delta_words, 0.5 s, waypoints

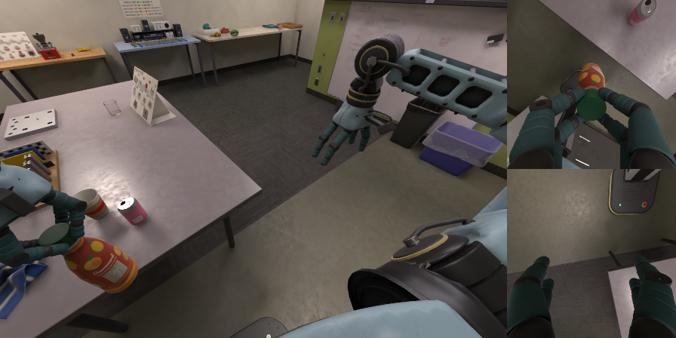R 234 310 386, 0 100 0, -90 0 -43, 112, tips 19 -66 131, 19 66 131, -19 66 131, -19 -66 131. L -308 278 128, 0 100 -1, 28 1 96, 16, tips 18 16 130, 19 -16 130, -19 -13 130, -19 12 130. Base. Camera 1425, 0 71 71, 100 0 0

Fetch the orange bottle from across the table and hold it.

R right 1 L right 1 up 2 tipaway 0 close 15t498475488i504537474m504528484r504472483 B500505499
